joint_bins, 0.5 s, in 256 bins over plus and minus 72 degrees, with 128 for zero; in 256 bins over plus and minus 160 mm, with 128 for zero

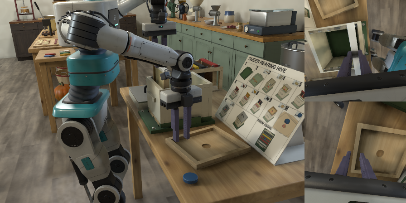R joints 104 68 -125 104 -90 68 -87, 423 -382 74, 0 0 -100, 86 51 0, 30. L joints 116 -3 -98 92 -64 80 21, 342 -92 255, 0 0 -100, -94 -34 0, 21. Torso joints 380. Base. Camera 413 -1253 529, -9 93 -35, 100 8 -4

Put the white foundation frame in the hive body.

128 128 128 128 128 128 128 60 121 126 121 131 120 120 131 0 128 128 128 128
